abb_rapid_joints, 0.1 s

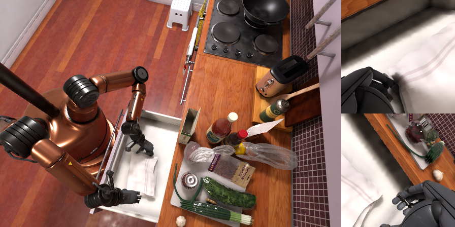R joints -54 63 -39 89 -120 -30 113, 498 141 902, -9 -10 -99, 63 77 -13, 36, tips 13 15 104, 18 64 105, 4 64 105, -11 64 103. L joints 104 97 65 139 -161 72 104, 352 288 736, 24 -35 -90, -65 -75 12, 50, tips 8 11 102, 12 -67 105, 5 -37 62, -8 -34 56. Torso joints 95. Camera 549 261 1833, -29 24 -93, 52 85 6
T_ROB_R: MoveAbsJ [-54.0,62.9,-38.8,88.8,-119.7,-29.7,112.8], vmax, fine, tool0;
T_ROB_R: g_MoveTo 35.9;
T_ROB_R: Set_thumb [12.8,15.3,104.4];
T_ROB_R: Set_index [18.1,63.9,105.2];
T_ROB_R: Set_middle [3.6,63.8,105.1];
T_ROB_R: Set_ring [-10.6,63.7,102.5];
T_ROB_L: MoveAbsJ [104.2,96.7,64.9,139.4,-161.4,72.3,103.6], vmax, fine, tool0;
T_ROB_L: g_MoveTo 50.4;
T_ROB_L: Set_thumb [8.5,11.3,102.5];
T_ROB_L: Set_index [12.2,-66.7,104.9];
T_ROB_L: Set_middle [5.1,-36.6,62.1];
T_ROB_L: Set_ring [-8.4,-33.7,55.7];
Set_torso [94.6];

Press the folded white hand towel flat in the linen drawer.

T_ROB_R: g_MoveTo 36.0;
T_ROB_R: Set_thumb [12.4,15.1,104.5];
T_ROB_R: Set_index [17.9,64.1,105.1];
T_ROB_R: Set_middle [3.6,64.0,105.1];
T_ROB_R: Set_ring [-10.6,63.1,102.5];
T_ROB_L: MoveAbsJ [103.6,95.2,67.3,139.1,-155.3,72.2,103.2], vmax, fine, tool0;
T_ROB_L: g_MoveTo 50.3;
T_ROB_L: Set_thumb [8.4,11.5,103.0];
T_ROB_L: Set_index [12.2,-66.9,104.9];
T_ROB_L: Set_middle [5.5,-36.6,62.8];
T_ROB_L: Set_ring [-8.4,-33.7,55.9];
